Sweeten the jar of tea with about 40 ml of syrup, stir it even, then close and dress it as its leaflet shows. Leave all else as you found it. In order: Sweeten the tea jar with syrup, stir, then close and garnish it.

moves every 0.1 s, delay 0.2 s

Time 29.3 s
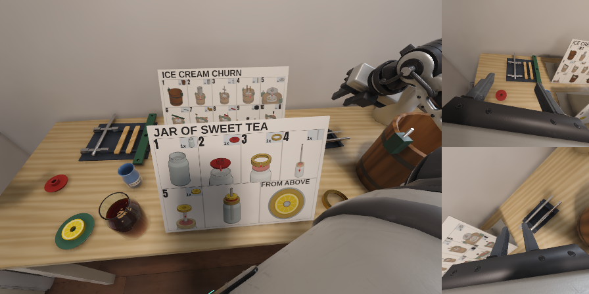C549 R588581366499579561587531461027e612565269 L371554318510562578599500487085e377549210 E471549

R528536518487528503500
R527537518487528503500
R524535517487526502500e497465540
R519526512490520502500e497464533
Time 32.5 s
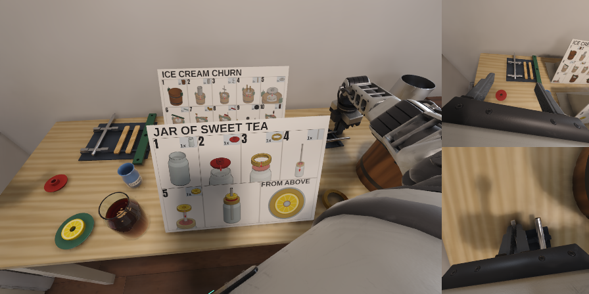C549 R619633385524597504516500401007e587561316 L371554318510562578599500487085e377549210 E471549

hold
R499492500
R499483500
R496473500501499500500
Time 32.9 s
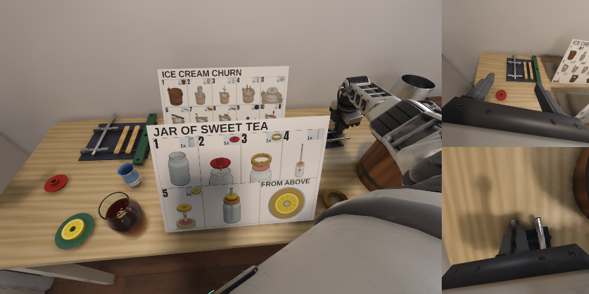C549 R619632385524597504516500401007e587561316 L371554318510562578599500487085e377549210 E471549

R490466499502497500500
R482460499503494500500
R476458499503492501500
R471456499504490501500
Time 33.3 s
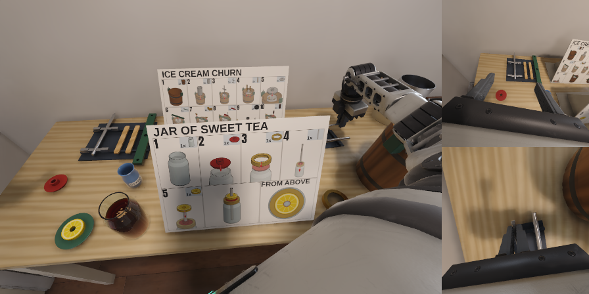C549 R616620385524597507519502402007e594558311 L371554318510562578599500487085e377549210 E471549

R469456499504489501500e517479488
R467456498505488501500e515477489
R467456498506488502500e513474492
R466456497507487502500e512471492
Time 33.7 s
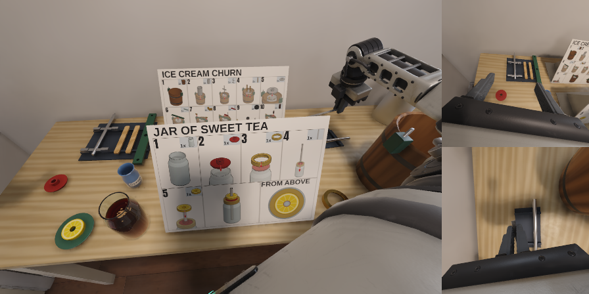C549 R604602385522596516534508406007e604549305 L371554318510562578599500487085e377549210 E471549

R465457497507486503500e509483491
R463459496508485503500e504503493
R463459495509484503500
R462460494510484503500
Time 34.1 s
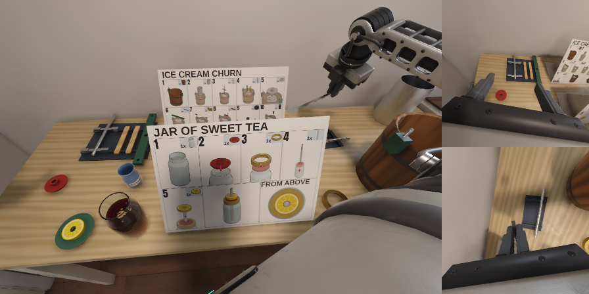C549 R589584384515594530551518416007e609539301 L371554318510562578599500487085e377549210 E471549

R461461493511483503500
R459463491512481504500
R457464490513480505500
R455467488514479506500
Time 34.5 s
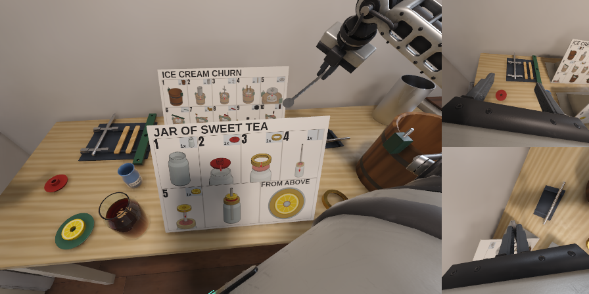C549 R574569381504590544567531432007e609544300 L371554318510562578599500487085e377549210 E471549

R454469486516478507500
R453471483517478507500
R451473481518477508500
R450477478518476509500
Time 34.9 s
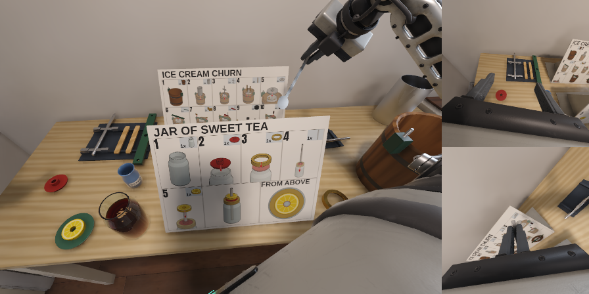C549 R556554376481578560580548464007e608551299 L371554318510562578599500487085e377549210 E471549

R450481476519476509500
R450485474520476509500
R450487472520476510500
R451490469520477510500
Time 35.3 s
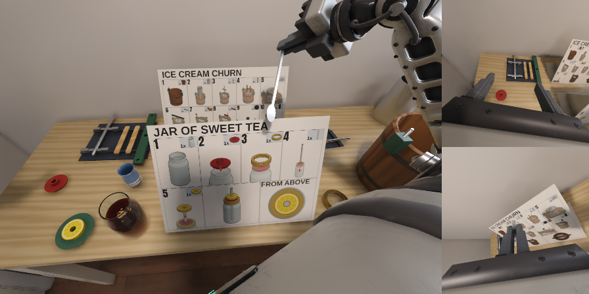C549 R532543365448553567578562512007e604562297 L371554318510562578599500487085e377549210 E471549

R452493467520478510500
R452496466520479510500
R453498466520481509500
R454501465519482508500
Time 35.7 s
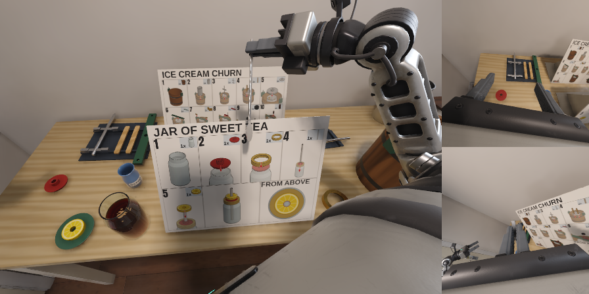C549 R511539352421524556558562554007e597576292 L371554318510562578599500487085e377549210 E471549

R455502464518484508500
R456503464517485507500
R456504465517486506500
R456505465516488505500
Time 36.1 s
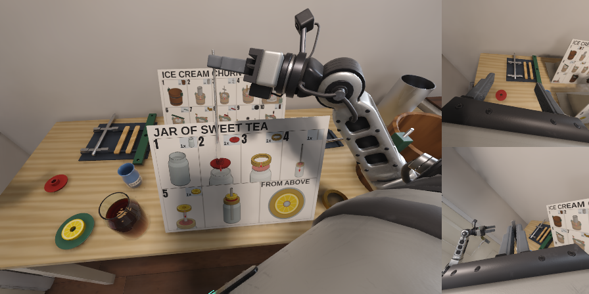C549 R492539337408500539534548581007e589586287 L371554318510562578599500487085e377549210 E471549

R457505464515490505500
R457504464514492504500
R456504466513493503500
R455504467512494502500
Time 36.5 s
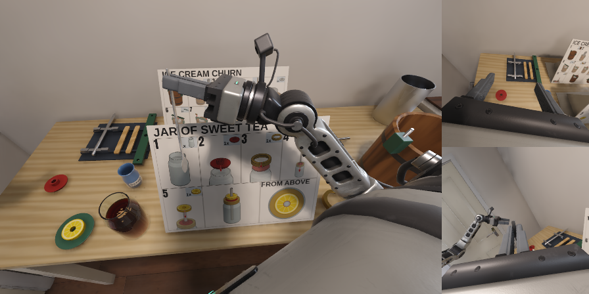C549 R473541322403485521516529594007e579592286 L371554318510562578599500487085e377549210 E471549

R455503467511496501500
R455502468510498501500
R456502469509499501500e456510488
R460504472508500500500
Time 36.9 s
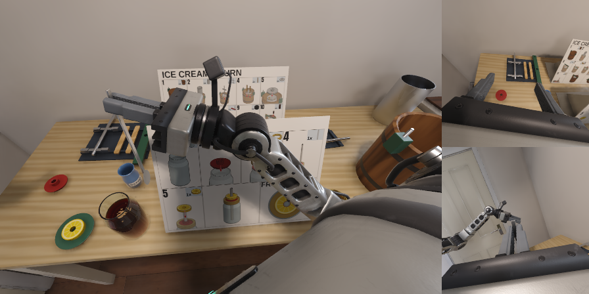C549 R455541307403478512509512599007e562599284 L371554318510562578599500487085e377549210 E471549

R465507477506500499500
R475511484504501499500e480504482
R486512491e490503482
R494509496501500499500e497502488
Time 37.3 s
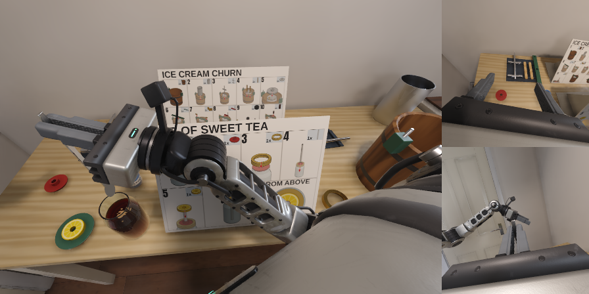C549 R439542297403476509509501600007e545603278 L371554318510562578599500487085e377549210 E471549

hold
hold
hold
R500509500
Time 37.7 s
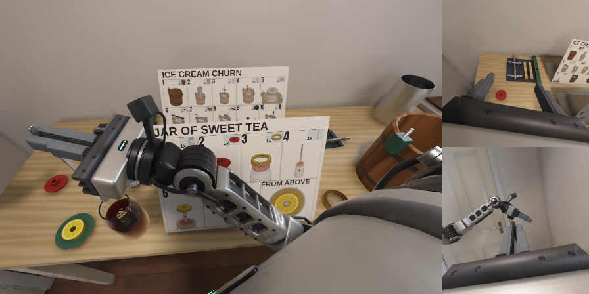C549 R436545295403476509510500600007e543604273 L371554318510562578599500487085e377549210 E471549

R500519499500501500500e512501491
R500531499500502500500e518502486
R500537499500503500500
R500542500500503500500
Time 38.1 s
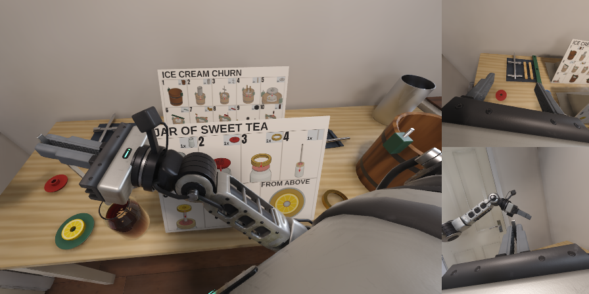C549 R436550295403476510511500599007e545604271 L371554318510562578599500487085e377549210 E471549

R500543500500503500500
R500543501500504500500
R500541501500504500500
R500536500500503500500
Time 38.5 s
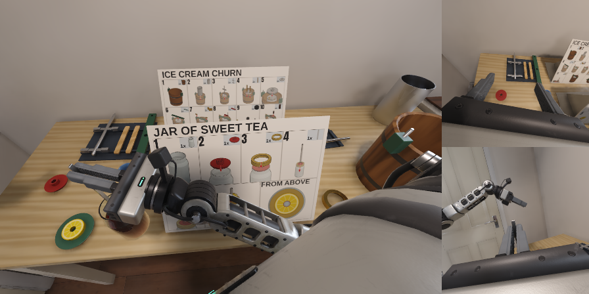C549 R436568295404476515515500599007e555604270 L371554318510562578599500487085e377549210 E471549

R500528500500503500500
R496515498501502500500
R493505496502500499500
R496500491
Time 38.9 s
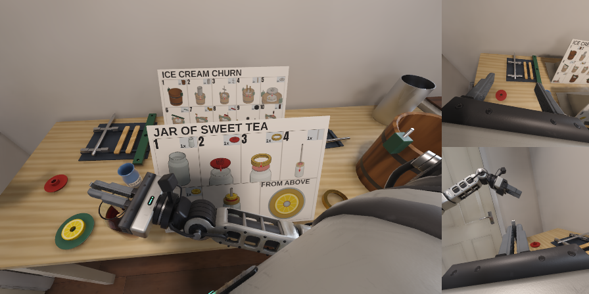C549 R436582295405476520520500598007e559603272 L371554318510562578599500487085e377549210 E471549

R502500488499500500500
R513499493
R520499503502500501500
R511501511505500501500
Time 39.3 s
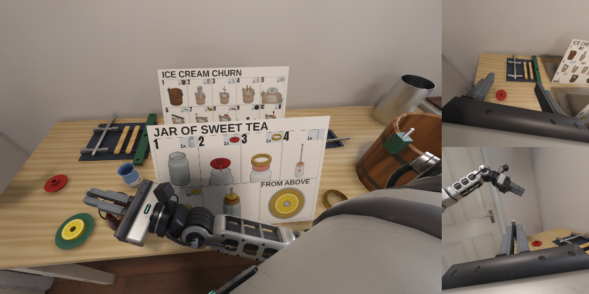C549 R436582291405476519520499598007e558603269 L371554318510562578599500487085e377549210 E471549

R495500512506500501500
R481500506
R477500497499500499500
R487499489496500499500
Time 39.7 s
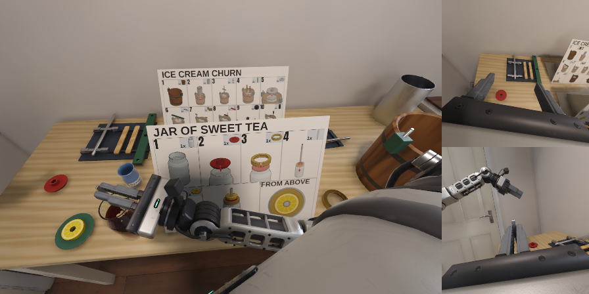C549 R438582295405474518520493598007e562602275 L371554318510562578599500487085e377549210 E471549

R502500487494500499500
R517500493
R523500501500500500500
R515500510504500501500
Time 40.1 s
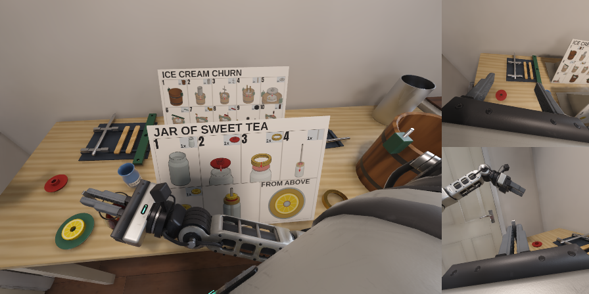C549 R435582291405476519520499598007e557603269 L371554318510562578599500487085e377549210 E471549

R501500514506500501500
R485500509
R477500499
R483499490497500500500
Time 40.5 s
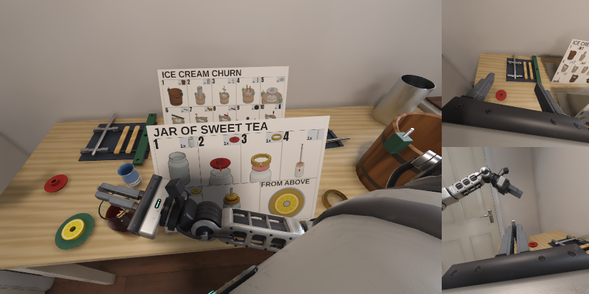C549 R439582295405474518520493598007e563602274 L371554318510562578599500487085e377549210 E471549

R496500487494500499500
R513500491495500499500
R523500498
R519500508503500501500
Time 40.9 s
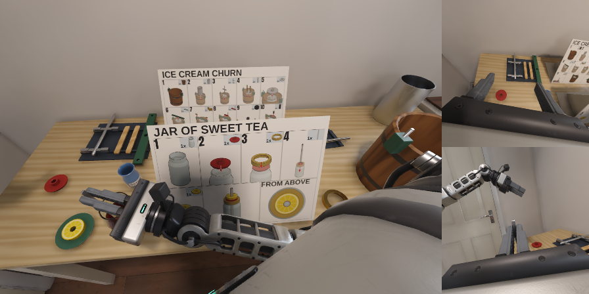C549 R434582291405476519520498598007e556603270 L371554318510562578599500487085e377549210 E471549

R506500514506500501500
R489500511505500501500
R478500502
R480500493498500500500
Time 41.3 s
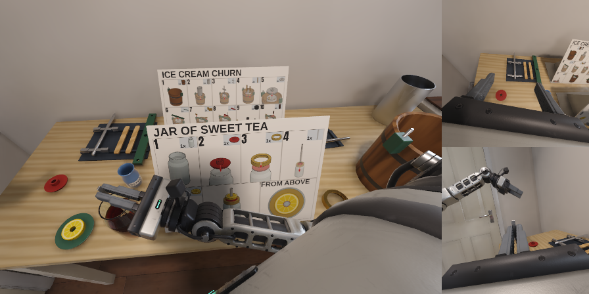C549 R439582295405475518520494598007e563602274 L371554318510562578599500487085e377549210 E471549

R491500487495500499500
R509500489494500499500
R521499494
R517500498499500500500
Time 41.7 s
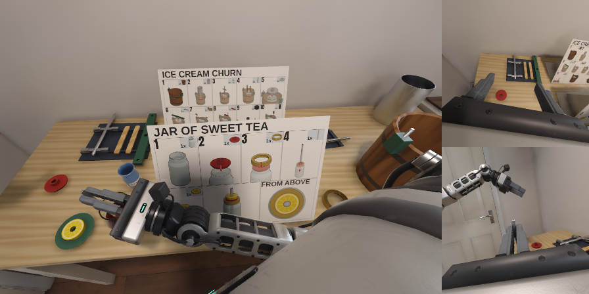C549 R433582291405475519520497598007e556603271 L371554318510562578599500487085e377549210 E471549

hold
R500500500
hold
hold
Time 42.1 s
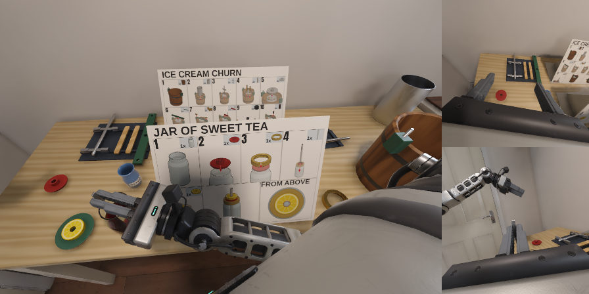C549 R439582290405476519520499598007e562603269 L371554318510562578599500487085e377549210 E471549

hold
hold
R504500508503500500500
R505500514506500500500
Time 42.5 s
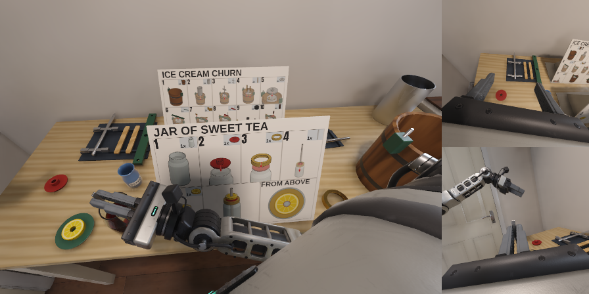C549 R439582290405476519520499598007e562603269 L371554318510562578599500487085e377549210 E471549

R494500512505500500500
R480500505503500501500
R478500495499500500500
R487500489495500499500
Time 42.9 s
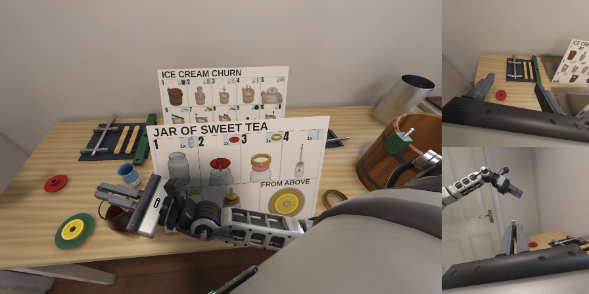C549 R437582295405474518520493598007e562602275 L371554318510562578599500487085e377549210 E471549

R505500488494500499500
R519499493496500500500
R522500503501500500500
R515500511505500501500
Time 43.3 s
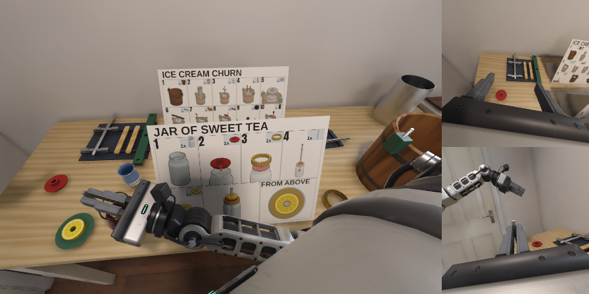C549 R435582291405476519520499598007e557603270 L371554318510562578599500487085e377549210 E471549

R498500512506500501500
R483500508504500501500
R478499499500500500500
R483500491496500499500
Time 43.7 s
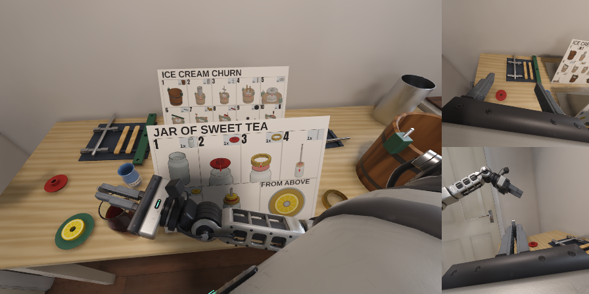C549 R438582294405474518520493598007e563601275 L371554318510562578599500487085e377549210 E471549

R499500487494500499500
R515500490495500500500
R522500500499500500500
R519500509503500500500
